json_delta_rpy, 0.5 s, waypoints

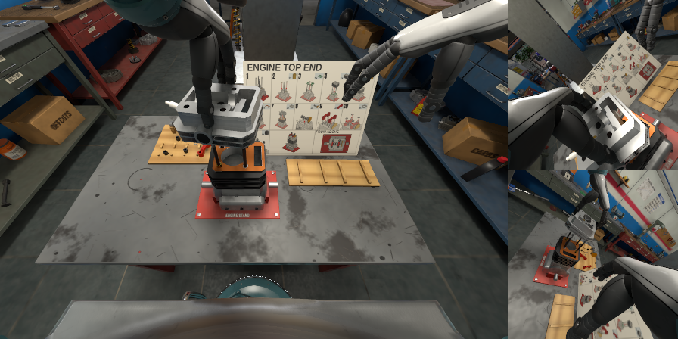R 432 -216 329, 0 0 -100, 50 87 0, 96, tips 16 -12 123, 21 105 124, 4 106 126. L 425 57 340, 0 0 -100, -98 20 0, 80, tips 15 1 125, 22 -94 125, 4 -94 125. Base. Head 0 55. Camera 181 0 496, 57 0 -82, 0 -100 0

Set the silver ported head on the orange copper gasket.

{"right": {"position": {"x": -0.3, "y": -0.1, "z": 0.1}, "rotation": {"roll": 0.1, "pitch": 0.0, "yaw": 0.0}, "thumb": {"thumb_x": 0.0, "thumb_y": -0.2, "thumb_z": 0.5}, "index": {"index_x": 0.1, "index_y": 0.8, "index_z": 0.5}, "middle": {"middle_x": 0.0, "middle_y": 0.1, "middle_z": 0.0}}, "left": {"position": {"x": 5.5, "y": -18.2, "z": -0.8}, "rotation": {"roll": 0.0, "pitch": -0.4, "yaw": 11.8}, "grip": 0.68, "thumb": {"thumb_x": 1.7, "thumb_y": -37.1, "thumb_z": -2.1}, "index": {"index_x": -1.6, "index_y": 27.5, "index_z": -1.1}, "middle": {"middle_x": -0.2, "middle_y": 13.7, "middle_z": -1.2}}, "head": {"pan": -0.1, "tilt": 0.1}}
